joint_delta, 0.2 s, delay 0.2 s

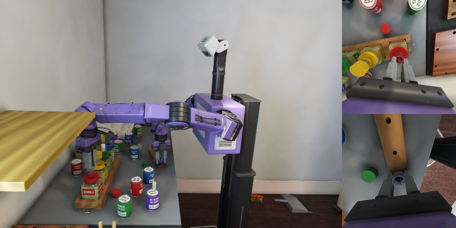R joints 62 22 103 119 21 130 126, 338 2 32, -1 0 -100, -99 -15 1, 31. L joints 113 28 54 52 -27 -103 20, 652 297 168, 0 0 -100, 46 89 0, 17. Torso joints 724. Base. Camera 476 1222 627, -14 -95 -26, -99 14 4

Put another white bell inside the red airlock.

R499500500500499499501489 L501500500501502499501500 B500500500
